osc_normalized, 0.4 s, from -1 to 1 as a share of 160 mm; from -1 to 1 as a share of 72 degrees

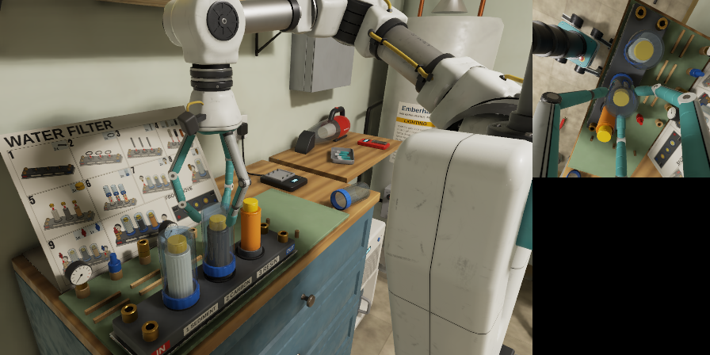R 373 66 163, -1 -1 -100, 100 2 -1, 49, tips 0 -30 199, 27 15 199, -27 16 199. Base. Camera -37 363 433, 66 -65 -38, -70 -71 2

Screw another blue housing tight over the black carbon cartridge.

[0.001, -0.001, -0.002, 0.002, 0.000, -0.687, 0.61, 0.000, 0.000, 0.000, 0.000, 0.000, 0.000, -0.004, -0.007, 0.000, 0.000, 0.000, 0.000]
